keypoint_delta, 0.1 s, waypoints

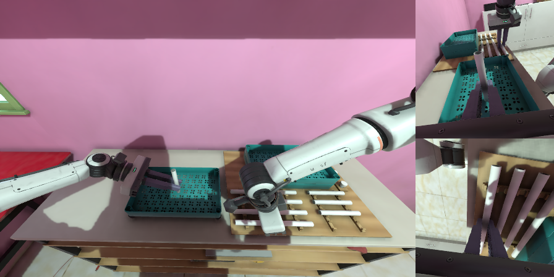R 212 491 170, 42 91 -1, 2 0 100, 13. L -112 454 284, 91 42 -1, -2 0 -100, 13. Base. Head 0 40. Camera 518, 0 64 77, 100 0 0

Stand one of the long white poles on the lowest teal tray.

R498481502499501512499501485 L500507498498505513497506487 B500500500
